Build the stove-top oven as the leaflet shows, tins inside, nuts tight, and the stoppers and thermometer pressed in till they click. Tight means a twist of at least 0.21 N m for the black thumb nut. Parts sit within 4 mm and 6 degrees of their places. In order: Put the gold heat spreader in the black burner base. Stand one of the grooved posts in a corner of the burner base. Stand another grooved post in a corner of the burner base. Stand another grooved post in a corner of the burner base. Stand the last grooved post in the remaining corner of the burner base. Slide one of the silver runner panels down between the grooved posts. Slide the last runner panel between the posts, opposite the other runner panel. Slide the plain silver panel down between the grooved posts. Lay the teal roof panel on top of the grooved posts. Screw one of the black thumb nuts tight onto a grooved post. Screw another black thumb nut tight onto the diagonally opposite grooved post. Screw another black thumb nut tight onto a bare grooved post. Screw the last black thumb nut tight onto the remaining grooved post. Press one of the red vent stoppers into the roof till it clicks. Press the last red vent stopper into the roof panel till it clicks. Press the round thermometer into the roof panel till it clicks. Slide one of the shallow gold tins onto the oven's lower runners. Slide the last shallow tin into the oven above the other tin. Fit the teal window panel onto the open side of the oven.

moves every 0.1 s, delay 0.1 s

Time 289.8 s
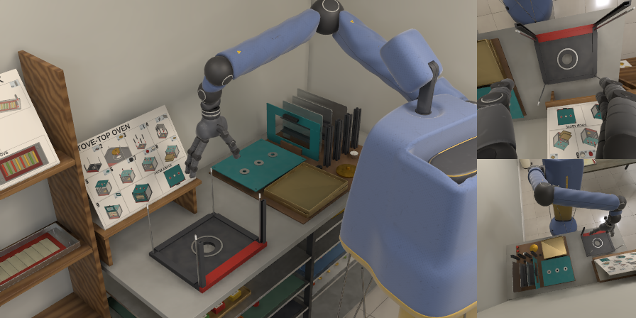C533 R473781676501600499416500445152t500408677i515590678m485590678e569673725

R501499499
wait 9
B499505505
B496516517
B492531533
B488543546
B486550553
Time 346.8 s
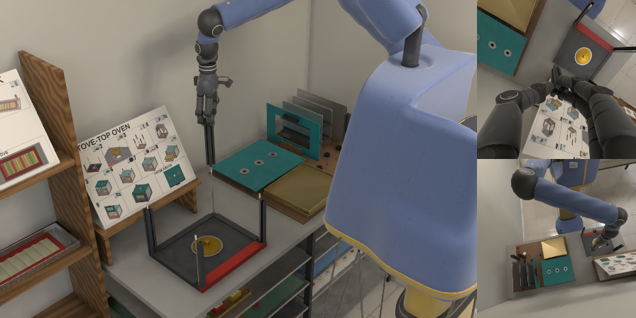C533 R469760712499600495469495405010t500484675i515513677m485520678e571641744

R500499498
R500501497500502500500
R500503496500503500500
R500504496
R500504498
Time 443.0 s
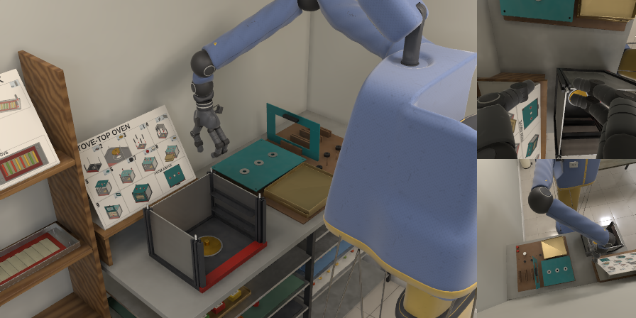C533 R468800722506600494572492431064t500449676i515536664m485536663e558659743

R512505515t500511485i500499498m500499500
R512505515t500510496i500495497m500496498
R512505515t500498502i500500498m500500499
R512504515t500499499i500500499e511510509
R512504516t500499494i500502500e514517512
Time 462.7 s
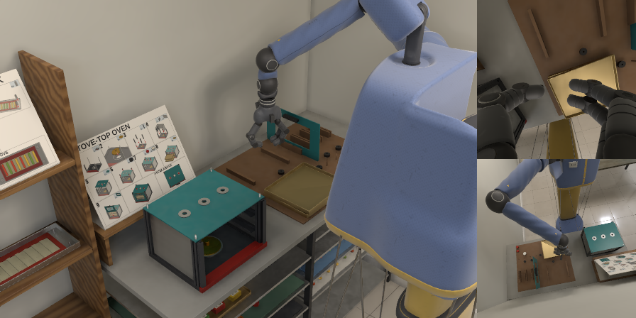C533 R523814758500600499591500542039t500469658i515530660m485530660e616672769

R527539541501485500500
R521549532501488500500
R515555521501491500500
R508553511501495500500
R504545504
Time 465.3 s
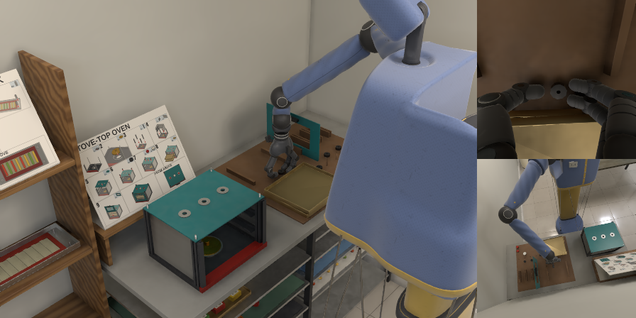C533 R537864779501600500576500565039t500469658i515530660m485530660e621708769

hold
hold
R500498499
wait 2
R500498499t500508500i500492500m500491500
Rt500511500i500488500m500488500
Rt500511500i500488500m500488500
R500498499t500508500i500495500m500495500
Rt500499500m500495500
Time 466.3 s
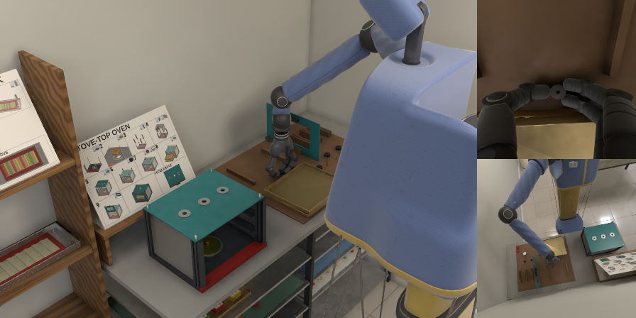C533 R537864779501600500576500565018t500479659i515519660m485519660e621708769

Rt500500497i500495497m500495497
Rt500507493i500488494m500489494
Rt500511492i500488494m500489493
Rt500509495i500492496m500493496
Rt500511495i500490496m500491497
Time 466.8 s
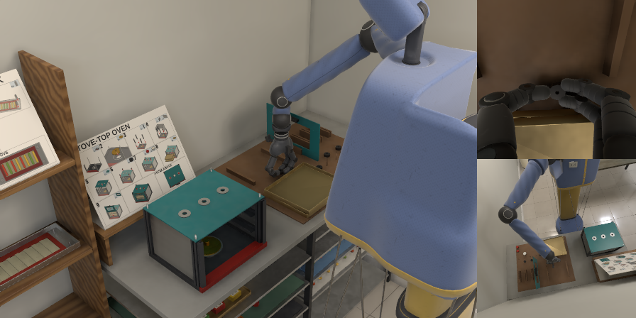C533 R537864779501600500576500565014t500479656i515516659m485515658e621708769

Rt500511496
Ri500489496
hold
R500493499
R500484499
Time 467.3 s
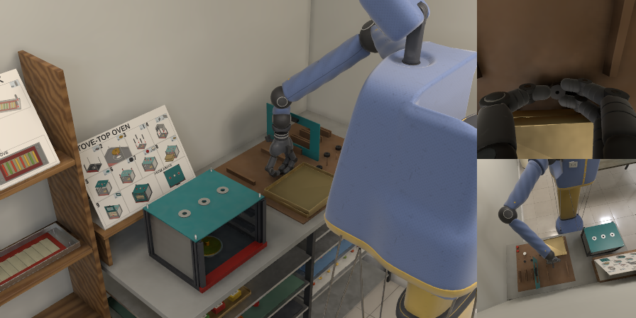C533 R537864779501600500576500565013t500479657i515516660m485515659e621708769

R500472499
R500461498
R499448498
R500438498t500513494i500487494m500489495
R495434494499498499500t500514493i500486493m500487494
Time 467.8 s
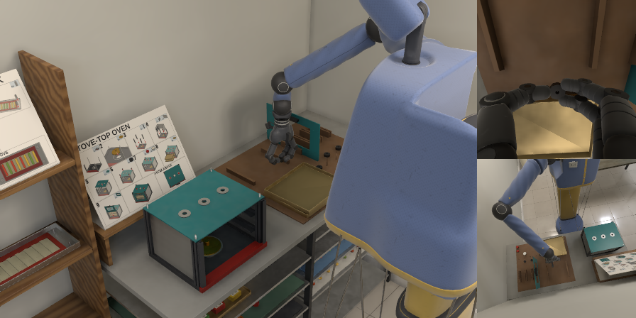C533 R537845780500600500576500565013t500479657i515516660m485515659e627699770

R488435487499497499500t500515492i500486492m500487493e500465500
R478442477500494499500
R467453467500491499500t500514493i500486493m500488494
R458465458499489499500
R454477454499488499500
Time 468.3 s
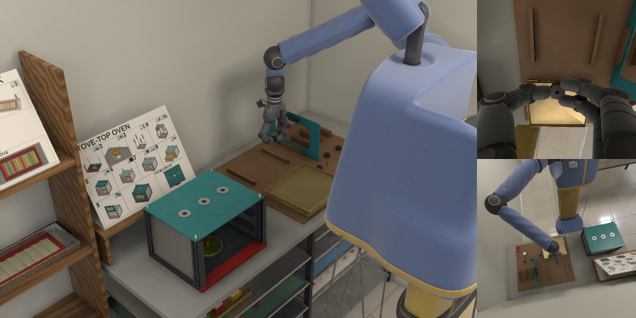C533 R527817769500600500569500573013t500480657i515516659m485514659e626682771

R453483452500488499500e450490492
R453485452500487499500
R453484452500487500500
R454484451500487500500
R454484452500488500500t500513494i500487493m500489494
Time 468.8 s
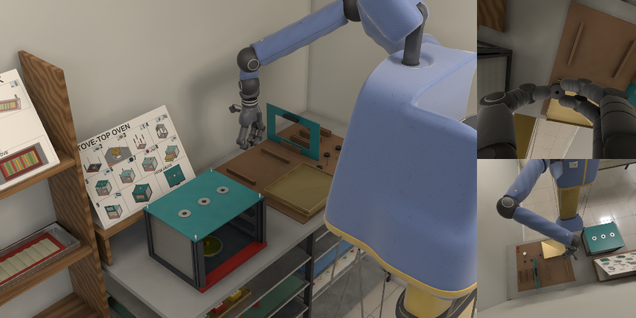C533 R503808745501600500551499586013t500480657i515515660m485514659e601677766

R453484452499488500500e448493481
R452485452499488500500
R452485451500487501500
R453485451500487501500
R453484452500487500500
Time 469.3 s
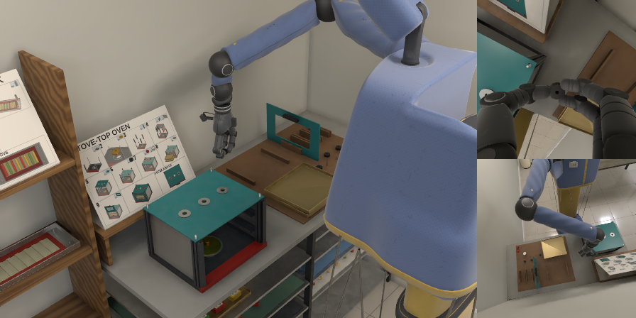C533 R478801720500600500530500595013t500479657i515515659m485514659e575673755

R454484452500487500500
R453485452500488501500
R453485452500488501500e453491463
R453485452500488501500e452492459
R453485452500487500500
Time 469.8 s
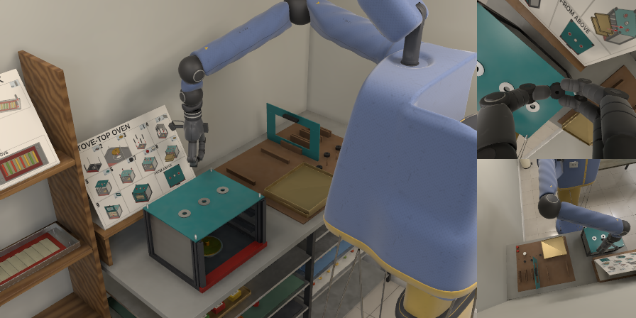C533 R454794695500600500507500600013t500479657i515515659m485514659e549669738

R453484452500487500500
R453485452501487501500
R453486452501488501500
R455495452500488501500
R456509454500488501500
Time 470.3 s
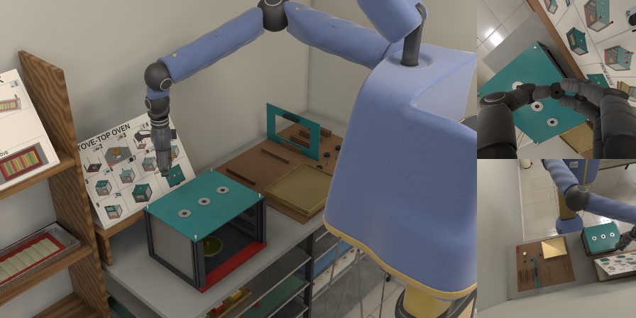C533 R429787670500600500485500599013t500479657i515515659m485514659e527665713

R465527463500490501500
R477540475500494501500
R489542488500497501500
R497534496
R502521501
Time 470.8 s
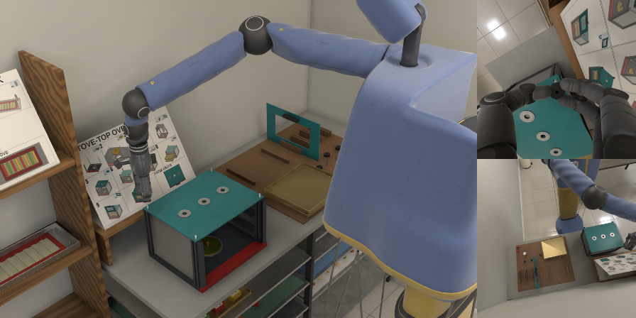C533 R415803656501600499472501596013t500479657i515515659m485514659e512676693

R503508501
hold
hold
hold
hold
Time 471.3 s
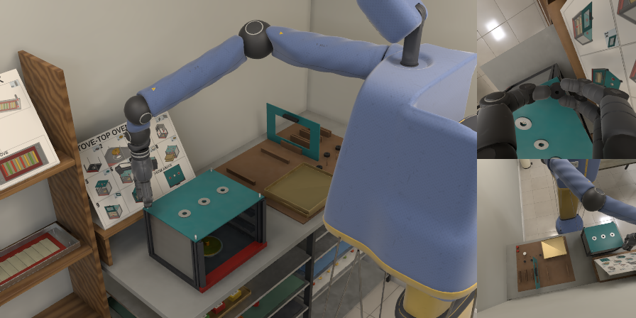C533 R416807656500600499472500596013t500479657i515515659m485514659e512679693

hold
hold
R502500499
hold
R502499499
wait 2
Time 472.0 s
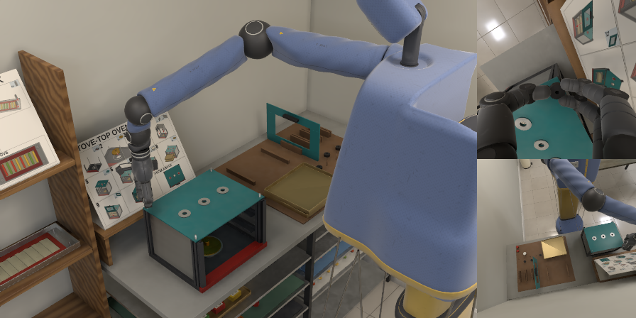C533 R416807656500600499472501596013t500479657i515515659m485514659e512679693

R502500498
R503501497501500499500
R503502497
R501502498
R501504499
R501506499
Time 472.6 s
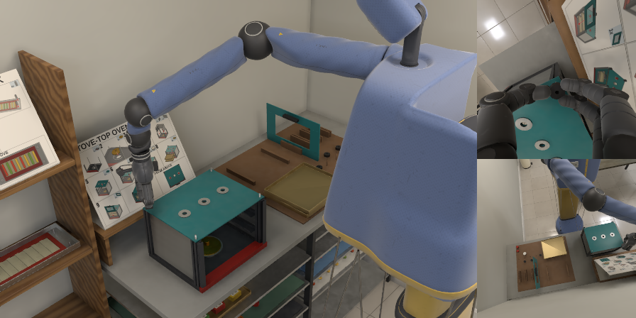C533 R417808656501600500472500596013t500479657i515515659m485514659e512680692

R501507499
R501507499
R501504499
hold
Rt500513494
